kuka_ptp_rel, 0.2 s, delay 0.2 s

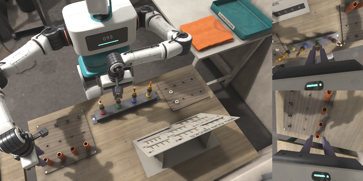R joints 101 58 -99 74 -85 93 -82, 521 -433 107, 0 0 -100, 99 14 0, 42. L joints 104 9 -87 99 104 -93 -94, 366 -32 153, 0 0 -100, -8 -100 0, 17. Torso joints 353. Base. Camera 831 -149 991, -47 22 -85, 37 93 3

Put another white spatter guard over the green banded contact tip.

R: PTP_REL {A1 0.05, A2 0.09, A3 0.01, A4 0.15, A5 -0.01, A6 0.02, A7 0.07}
L: PTP_REL {A1 0.03, A2 0.02, A3 0.03, A4 0.10, A5 0.01, A6 0.00, A7 0.09}
L: GRIP(28.9)
